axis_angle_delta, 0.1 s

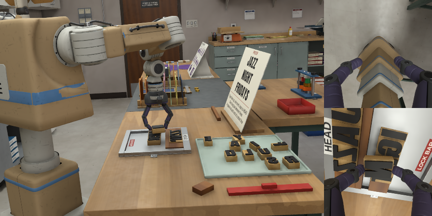R 427 -185 59, 0 0 -100, -70 71 0, 46, tips 0 -31 146, 0 31 146. L 298 299 118, 0 1 -100, 71 -70 0, 56, tips 0 37 146, 0 -36 147. Base. Camera -615 -986 467, 78 58 -25, 58 -81 -6

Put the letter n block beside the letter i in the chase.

right position: 0.0 0.1 0.0; rotation: -0.78 0.63 0.00 0.1; gripper: 3.1; thumb: 0.0 1.1 -0.2; index: 0.0 -1.7 -0.4
left position: 0.0 0.0 0.0; rotation: -0.48 0.87 0.10 0.1; gripper: 5.6; thumb: 0.0 0.0 0.0; index: 0.0 0.0 0.0
base: -2.6 1.5 -5.4
